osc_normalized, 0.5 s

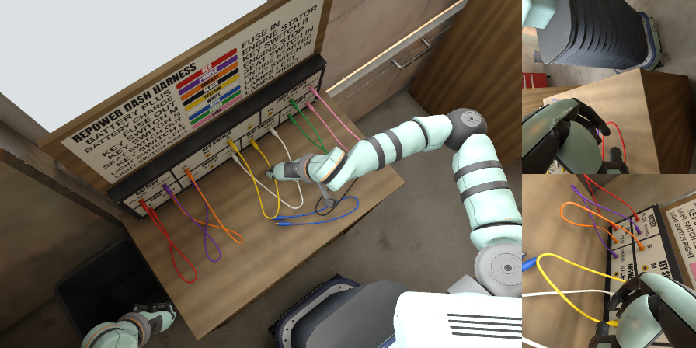R 527 -77 101, 28 -20 -94, 60 80 0, 10, tips 15 23 91, 15 56 92, 6 36 62. L 445 344 144, 60 3 -80, 52 74 42, 10, tips 14 -23 90, 14 -56 91, 5 -36 63. Base. Camera 302 155 1075, 25 -18 -95, -59 -81 0

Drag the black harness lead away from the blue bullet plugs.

[-0.426, -0.282, -0.255, 0.157, 0.114, -0.707, 0.74, 0.000, 0.000, 0.000, 0.000, 0.000, 0.000, 0.000, 0.000, 0.000, 0.000, 0.000, 0.000, 0.000, 0.000, 0.000, 0.74, 0.000, 0.000, 0.000, 0.000, 0.000, 0.000, 0.000, 0.000, 0.000, 0.000, 0.000, 0.000]
